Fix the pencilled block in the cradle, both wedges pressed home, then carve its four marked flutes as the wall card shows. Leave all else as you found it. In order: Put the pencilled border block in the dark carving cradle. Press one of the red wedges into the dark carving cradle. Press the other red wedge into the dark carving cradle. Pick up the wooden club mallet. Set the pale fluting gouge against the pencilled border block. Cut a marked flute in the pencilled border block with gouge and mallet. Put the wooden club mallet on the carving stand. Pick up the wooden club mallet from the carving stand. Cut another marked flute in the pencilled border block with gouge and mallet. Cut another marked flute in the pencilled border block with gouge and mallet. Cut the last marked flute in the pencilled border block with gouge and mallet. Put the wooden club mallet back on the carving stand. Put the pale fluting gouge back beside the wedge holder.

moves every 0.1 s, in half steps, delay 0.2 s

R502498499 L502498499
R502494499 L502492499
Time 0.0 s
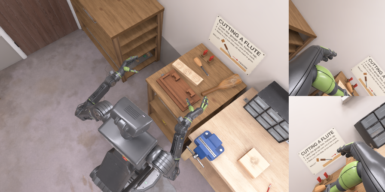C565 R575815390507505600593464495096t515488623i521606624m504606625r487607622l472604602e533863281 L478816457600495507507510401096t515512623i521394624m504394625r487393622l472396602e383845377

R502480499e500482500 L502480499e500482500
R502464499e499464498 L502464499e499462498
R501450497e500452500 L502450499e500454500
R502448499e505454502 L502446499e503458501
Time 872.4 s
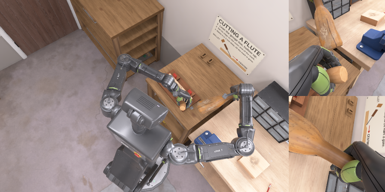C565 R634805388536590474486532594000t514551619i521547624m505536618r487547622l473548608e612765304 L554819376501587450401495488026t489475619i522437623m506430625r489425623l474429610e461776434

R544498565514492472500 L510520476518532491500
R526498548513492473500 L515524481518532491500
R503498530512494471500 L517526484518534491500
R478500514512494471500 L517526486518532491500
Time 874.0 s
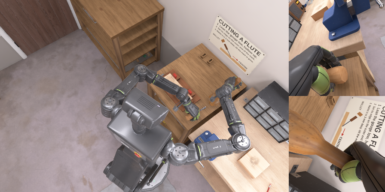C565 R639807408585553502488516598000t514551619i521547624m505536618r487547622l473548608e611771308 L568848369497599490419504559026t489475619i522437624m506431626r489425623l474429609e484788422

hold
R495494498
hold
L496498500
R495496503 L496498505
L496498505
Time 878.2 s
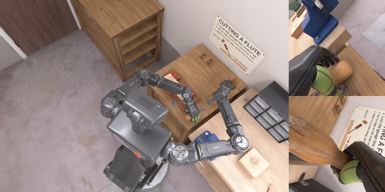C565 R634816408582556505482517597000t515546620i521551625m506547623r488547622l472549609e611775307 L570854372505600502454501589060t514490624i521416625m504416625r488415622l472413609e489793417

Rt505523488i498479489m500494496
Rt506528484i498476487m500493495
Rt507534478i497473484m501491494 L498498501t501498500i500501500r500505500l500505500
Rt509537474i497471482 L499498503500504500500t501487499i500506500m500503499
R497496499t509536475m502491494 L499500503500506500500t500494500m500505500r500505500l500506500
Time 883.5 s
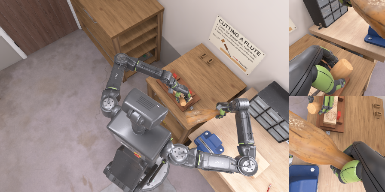C565 R602805356494590457480541589000t515547621i521549625m505545623r488547622l472549609e612765281 L554824390505592461400505497032t515476624i521428625m504430625r487434622l473433609e455774435

L499502503
L497504504498498501500
R496494500 L496504502
L496506502
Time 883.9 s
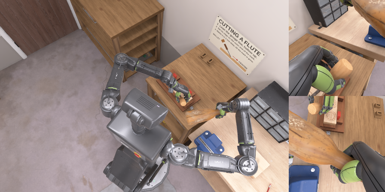C565 R602805356493590457479541589000t515547621i521549625m505545623r488547622l472549609e612765281 L554825390505592460400504497032t515476624i521428625m504430625r487434622l473433609e456775435

L497506499
L497504499
hold
Rt510534478i496465476
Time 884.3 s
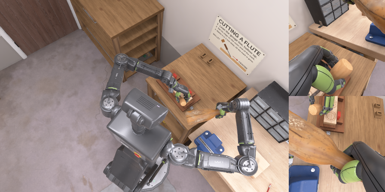C565 R602805356493590457479541589000t515547621i521549625m505545623r488547622l472549609e612765281 L554827391505591460400504496032t515476624i521428625m504430625r487434622l473433609e455776435

hold
R496490493500498504500
R501476461499486514500
R504470444497480520500 L496498497
R498516522504508507500
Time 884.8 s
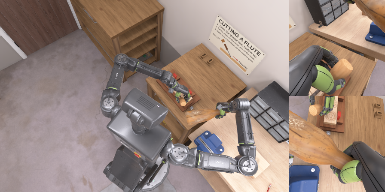C565 R602805355493590457479541589000t515547621i521549625m505545623r488547622l472549609e612765281 L554827391505591460400504496032t515476624i521428625m504430625r487434622l473433609e456776435

R486576626513544486500t510534479e510516574
R478608687517562477500i496465476e510524615 L496500502497500499500
R477592669516554480500 L497500506
R494496510503504501500
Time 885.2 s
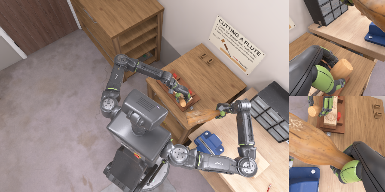C565 R602810360489591461485537591000t515547621i521549625m505545623r488547622l472549609e612767283 L554827390505592460400504496032t515476624i521428625m504430625r487434622l473433609e456776435

R511398351490456524500t509541471i497475485l501497499 Lt509461486i500518495m500510497
R515392330490456524500t508539472i496474484 Li500518494r501506498
R502444410497476515500t507538473i496469481
R499484485t507537474 Lt506461485i499520493r500504499
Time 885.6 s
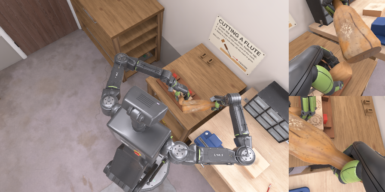C565 R601812367490591461488538592000t515546621i521550625m505544622r488547622l473549609e613767286 L554828392505591458400504496032t509479624i521431625m505431625r487434622l473433609e455776435

Rt507536475
R497494511497500504500 L497500511500500500500t504461485
hold
R496492493 Lt503462485r501505499
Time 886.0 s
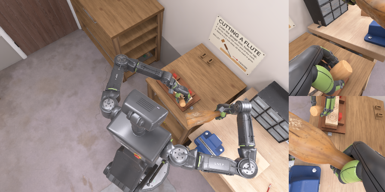C565 R602806355490590459477538589000t515547620i522549625m505544622r488547622l473548608e612766280 L554827390505591459400504496032t511478624i520430625m504431625r487434622l473433609e455776435

hold
R495494496 L497496495
R496494497 L497498495
R496494497 Lt504462486m500511496r500507498
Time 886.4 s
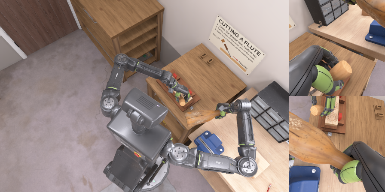C565 R602806355490590458476539589000t515547620i522549625m505544622r488547622l473548608e612766279 L554827391505591459400504496032t509478624i520430625m504431625r488433622l473433609e455776435

L496498497
L496496497
Lt503463486m501511496r501507498
hold
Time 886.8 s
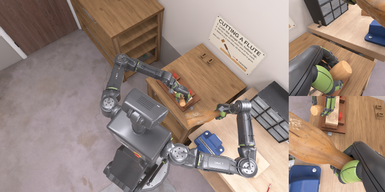C565 R602806354490590458476539589000t515547620i522549625m505544622r488547622l473548608e612766279 L554827390505591459400504496032t509478624i520430625m504430625r487433622l473433609e456776435

L497494499500498500500
L499488498499492503500
L498486496498488505500
L497490495497488506500
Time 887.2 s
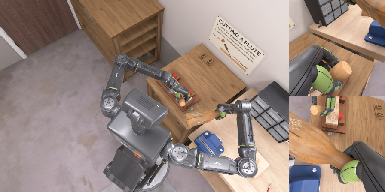C565 R602806354490590458476539589000t515547620i522549625m505544622r488547622l473548608e612766279 L554827390505591459400503495032t507478624i520431625m505430625r487432622l473433609e456776435

L498494496496488505500
Rt507536476i496469480 L498494496496488505500t503463486
L499498498497490504500
L499502498
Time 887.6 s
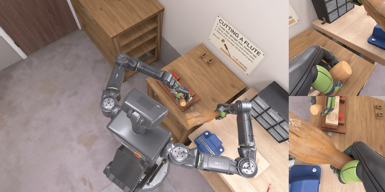C565 R602806354490590458476539589000t515547620i522549625m505544622r488547622l473548608e612766279 L554825389505590457401499486032t507478624i520431625m505430625r487432622l473433609e457774435

L496506497
hold
Lt506463487i500518495r501509497
hold
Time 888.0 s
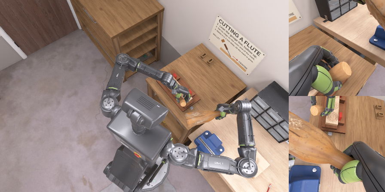C565 R602806354490590458476539589000t515547620i522549625m505544622r488547622l473548608e612766279 L555826389505590456402497483032t505478623i520431625m505430625r487431623l473433609e457775435

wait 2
L496496502
L497498504
L497498506
Rt507535477i496468480
Lt507463487i500518494r501508498
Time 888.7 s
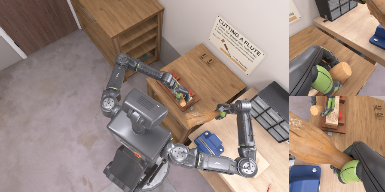C565 R602806354490590458476539589000t515547620i522549625m505544622r488547622l473548608e612766279 L555826389505590457402497483032t505478623i521432625m505430625r487431622l473433609e457775435

hold
hold
L492492498
L487490498
L487494498
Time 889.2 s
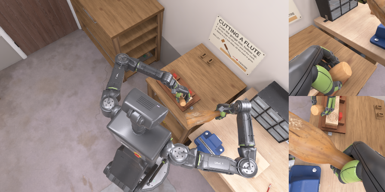C565 R602806354490590458476539589000t515547620i522550625m505544622r488547622l473548608e612766279 L555826390505590456402497483032t505478623i522432625m505430625r488431622l473433609e457775435

L492502498
L495504498
R497494499
L497498499
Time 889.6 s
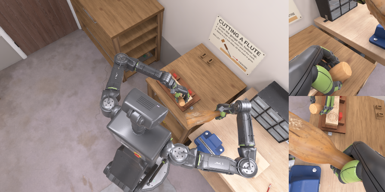C565 R602806354490590458477539589000t515547620i522550625m505544622r488547622l473548608e612766279 L553826389505590457402497483032t505478623i522432625m505430625r488431622l473433609e455775435

Rt506534478i496467479
R493488492498500505500 Lt508463487
R485466456495496507500
R477454435494498510500 L496498497
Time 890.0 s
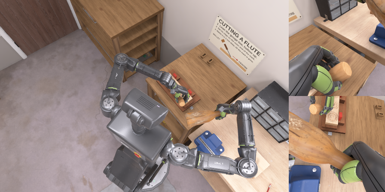C565 R602806354490590458476539589000t515547620i522550625m505544622r488547622l473548608e612766279 L553826389505590457402497483032t505478623i522432625m505430625r488431622l473433609e455775435

R478504514502520499500
R486570621509548484500e515512578
R490608685514562475500e515522626
R492592666514554479500e507522614 L499502507500500500500
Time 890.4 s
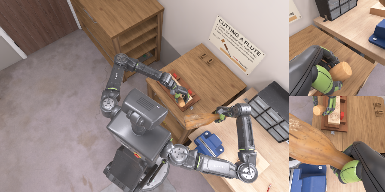C565 R598805352488590459485539591000t515547620i521549625m505544622r488547622l473548608e611766274 L553826388505590457402497483032t506478624i522432625m505430625r488431622l473433609e455775435

R494498510504504503500e501498502 Le503492501
R502398351491456525500t508540472i497474484m501492495e492474388 Lt514462487i499515495r501509497e509492500
R506392333493456524500t508539473i496473484 Lt517462487i499516495r500507498
R497444411497476515500t508537474
